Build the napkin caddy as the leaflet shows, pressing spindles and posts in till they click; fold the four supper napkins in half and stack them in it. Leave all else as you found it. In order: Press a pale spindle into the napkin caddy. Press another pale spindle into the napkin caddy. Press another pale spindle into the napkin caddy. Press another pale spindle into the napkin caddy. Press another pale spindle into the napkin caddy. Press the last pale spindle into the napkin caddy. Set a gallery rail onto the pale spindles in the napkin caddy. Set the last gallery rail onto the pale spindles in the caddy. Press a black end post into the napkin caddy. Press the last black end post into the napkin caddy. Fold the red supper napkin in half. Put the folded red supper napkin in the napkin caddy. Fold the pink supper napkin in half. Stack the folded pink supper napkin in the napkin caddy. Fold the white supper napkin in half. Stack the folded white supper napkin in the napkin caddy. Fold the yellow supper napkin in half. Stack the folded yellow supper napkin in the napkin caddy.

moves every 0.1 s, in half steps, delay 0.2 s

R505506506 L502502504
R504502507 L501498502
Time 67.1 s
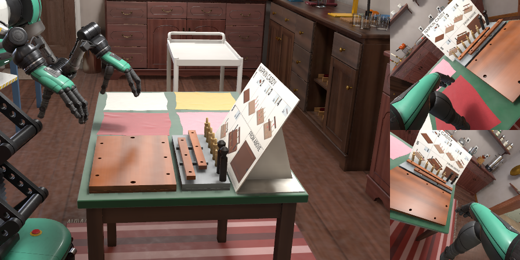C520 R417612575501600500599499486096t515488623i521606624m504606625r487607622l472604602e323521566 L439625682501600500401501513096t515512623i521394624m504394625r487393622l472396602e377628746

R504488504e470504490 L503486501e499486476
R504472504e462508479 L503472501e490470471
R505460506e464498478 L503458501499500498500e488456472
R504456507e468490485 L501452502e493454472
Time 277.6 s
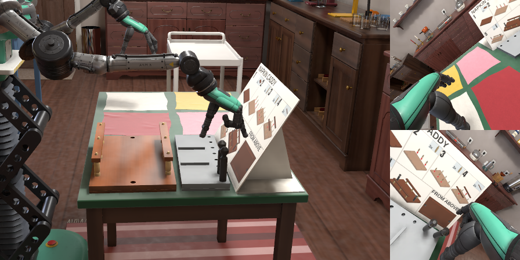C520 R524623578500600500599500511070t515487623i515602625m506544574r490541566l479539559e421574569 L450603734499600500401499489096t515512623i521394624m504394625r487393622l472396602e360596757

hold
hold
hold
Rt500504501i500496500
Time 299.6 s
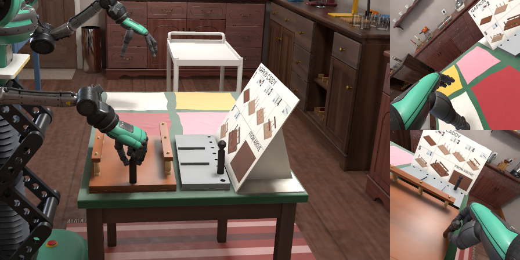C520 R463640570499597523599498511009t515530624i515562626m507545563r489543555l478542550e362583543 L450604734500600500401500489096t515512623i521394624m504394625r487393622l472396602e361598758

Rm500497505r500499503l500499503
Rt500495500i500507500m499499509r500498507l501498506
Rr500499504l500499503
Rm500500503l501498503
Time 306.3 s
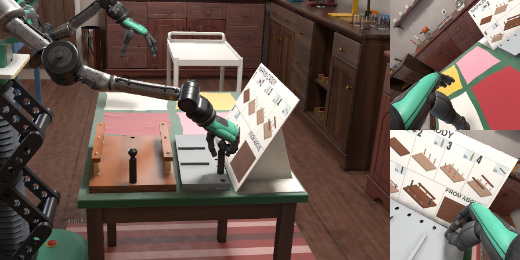C520 R523640589497596529599500511011t515527624i516563626m506544575r490540565l478539559e424580578 L450604734500600500401500489096t515512623i521394624m504394625r487393622l472396602e361598758

Rt500504499i501494498m500500499
Rt501509497i502490496m500500497r500500498l501501498
Rt501514496i502488496r500500497
Rm500500497l501501497
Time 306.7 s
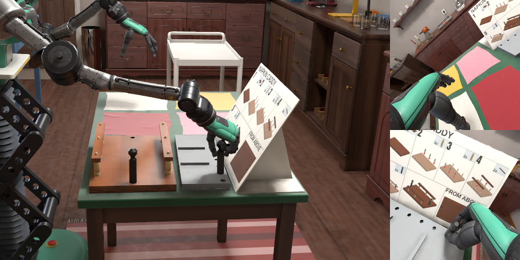C520 R523640589497596529599500511008t515528624i516559625m506544574r490540565l478539559e424580578 L450604734500600500401500489096t515512623i521394624m504394625r487393622l472396602e361598758

Ri502488496m500500497r500500497
Rm500500497r500500497l500500498
Rm500500497l500500498
Rm500500497r500501497l500500498
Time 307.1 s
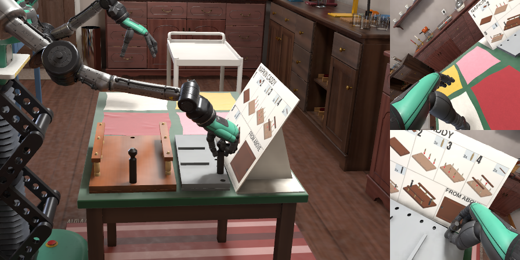C520 R523640589497596529599500511007t515529624i516559625m506544570r490540562l479540556e424580578 L450604734500600500401500489096t515512623i521394624m504394625r487393622l472396602e361598758

hold
Rm500500497r500501497l500501498
hold
Rm500500497r500501498l500501498
hold
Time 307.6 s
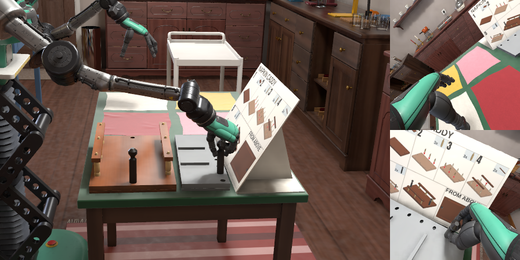C520 R523640589497596529599500511007t515529624i516559625m506544565r490541557l478541552e424580578 L450604734500600500401500489096t515512623i521394624m504394625r487393622l472396602e361598758

hold
Rm500501499r500501499l500501499
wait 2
R513510491
R513504491
R513498491
R513492491
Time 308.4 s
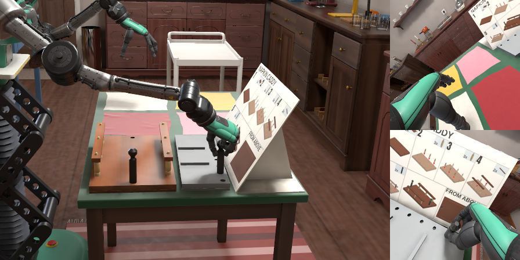C520 R523640589497596529599500511008t515529624i516559625m507545563r490543556l478542551e424580578 L450604734500600500401500489096t515512623i521394624m504394625r487393622l472396602e361598758

R512488494503500501500
R513488495
R514492497
R516496496
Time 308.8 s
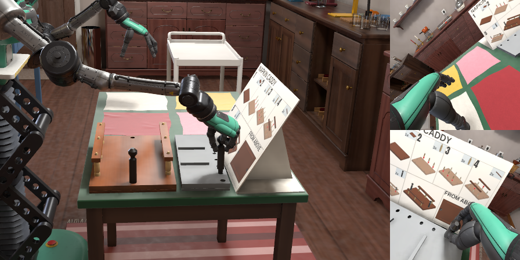C520 R523636589496596529599500511008t515529624i516559625m507545563r490543556l478542551e423580576 L450604734500600500401500489096t515512623i521394624m504394625r487393622l472396602e361598758

hold
R515504495
hold
hold
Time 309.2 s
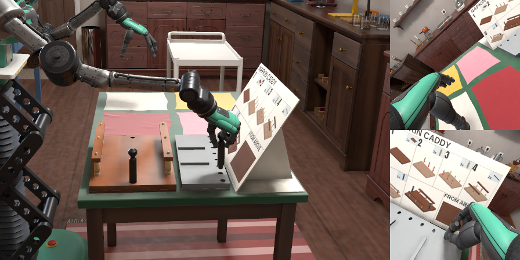C520 R523634589496596529599500511008t515529624i516559625m507545563r490543556l478542551e423579576 L450604734500600500401500489096t515512623i521394624m504394625r487393622l472396602e361598758

R510496497
R506480499
R503462501
R498448505
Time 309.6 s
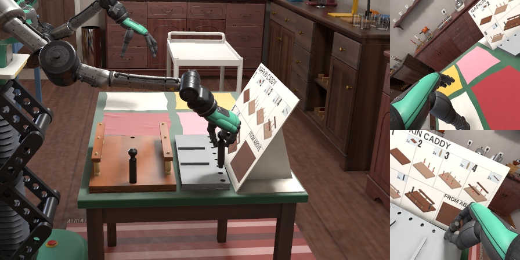C520 R523632589496596529599500511008t515529624i516559625m507545563r490543556l478542551e422580574 L450604734500600500401500489096t515512623i521394624m504394625r487393622l472396602e361598758

R488444515
R474448529e441512433
R460468540
R449488550501498502500
